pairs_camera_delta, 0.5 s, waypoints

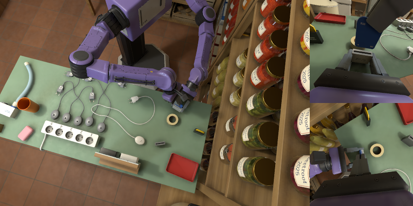R 116 -4 971, 35 47 81, -56 80 -22, 3. L 127 22 1064, -52 84 18, -83 -54 15, 51. Base. Camera 1057, 0 -27 -96

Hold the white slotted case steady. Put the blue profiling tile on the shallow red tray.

R: position x=+1 y=+28 z=-9 rotation rx=-8.2 ry=-2.8 rz=-1.2 grip=-3 | L: position x=+0 y=+0 z=+0 grip=-10 | base forward=+0 left=+0 turn_left=+0.0
